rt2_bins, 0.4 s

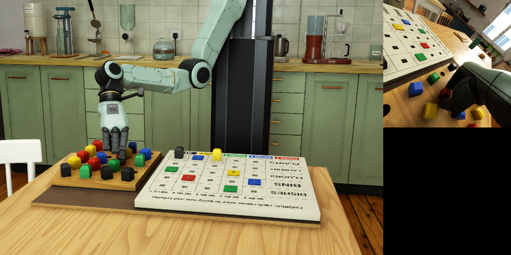R 625 -255 58, 1 1 -100, 89 45 1, 11, tips 19 35 149, 20 78 150, 8 52 90, -13 48 80. Camera 1775 248 463, -94 -23 -25, -24 97 1

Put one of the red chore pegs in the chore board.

0 128 128 128 128 128 128 255 129 136 126 129 120 126 128 128 125 128 128 126
